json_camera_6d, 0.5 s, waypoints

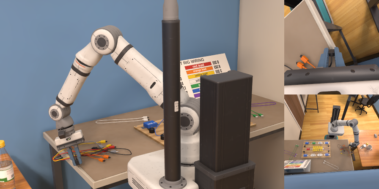R -268 278 1615, 29 94 15, -95 30 -6, 14. Base. Camera 1576, -3 -96 -29
{"arm": {"position": [-0.268, 0.278, 1.615], "rotation": [0.097, 0.124, -0.987, -0.951, 0.304, -0.055], "gripper": 0.014}, "base": [0.000, 0.000, 0.000]}

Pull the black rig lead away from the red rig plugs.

{"arm": {"position": [-0.266, 0.279, 1.614], "rotation": [0.158, 0.117, -0.981, -0.987, -0.015, -0.160], "gripper": 0.000}, "base": [0.000, 0.000, 0.001]}
